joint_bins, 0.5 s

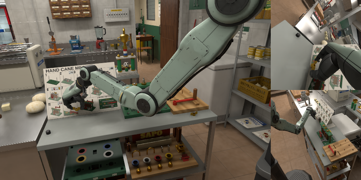R joints -13 31 76 5 -64 -39, 781 173 50, 26 -24 -94, 72 70 2, 23, tips 19 27 148, 20 84 150, 8 54 77, -13 51 68. Torso joints 744. Camera -122 492 515, 71 -59 -39, -66 -75 -5

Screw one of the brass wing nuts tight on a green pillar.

139 109 193 93 76 181 19 128 128 129 128 128 128 128 128 128 128 128 128 128
